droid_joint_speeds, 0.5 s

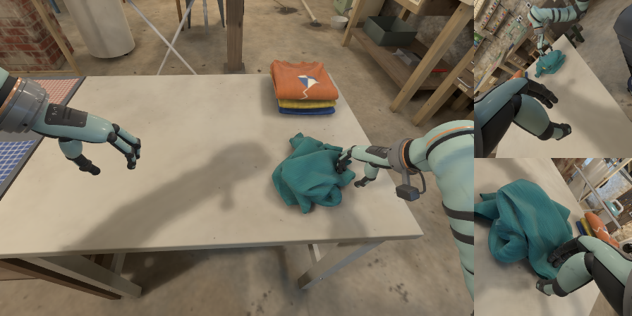R joints 28 42 10 123 93 -114 36, 493 -286 24, 0 0 -100, 86 50 1, 32, tips 13 17 104, 18 62 105, 4 62 105. L joints 96 92 -66 125 137 -65 -4, 439 179 159, 0 1 -100, -26 97 1, 40, tips 13 -13 104, 18 -66 105, 4 -66 105. Torso joints 140. Base. Head -3 35. Camera 219 -5 441, 63 -4 -78, -5 -100 1

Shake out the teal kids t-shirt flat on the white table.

[-0.01, -0.02, 0.00, -0.01, -0.03, 0.01, -0.03, 0.59, 0.000, 0.000, 0.000, 0.000, 0.002, 0.000, 0.000, 0.000, 0.000, 0.00, 0.00, 0.00, 0.00, 0.00, 0.00, 0.00, 0.50, 0.000, 0.000, 0.000, 0.000, 0.000, 0.000, 0.000, 0.000, 0.000, 0.000, 0.000, 0.000, 0.000, 0.00, 0.00]
